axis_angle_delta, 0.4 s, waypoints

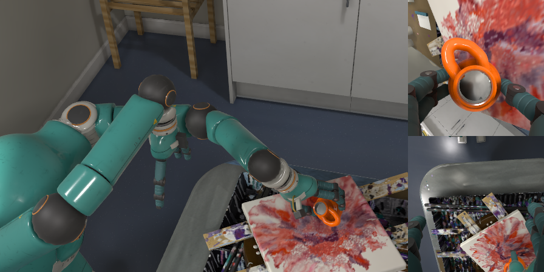R 438 29 376, 0 0 -100, 0 100 0, 126, tips 0 -75 146, 12 74 147, -12 74 147. L 758 179 195, 56 30 -77, -79 -9 -61, 59, tips 0 37 145, 12 -38 147, -12 -40 147. Camera 872 -807 1339, -28 68 -67, 95 31 -8

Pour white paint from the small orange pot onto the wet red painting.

right position: 0.0 0.0 0.0
left position: 0.0 -0.1 1.0; rotation: 0.86 -0.51 0.00 15.0; gripper: 4.4; thumb: 0.0 -1.8 -0.4; index: 0.0 1.5 -0.2; middle: 0.0 1.2 -0.1
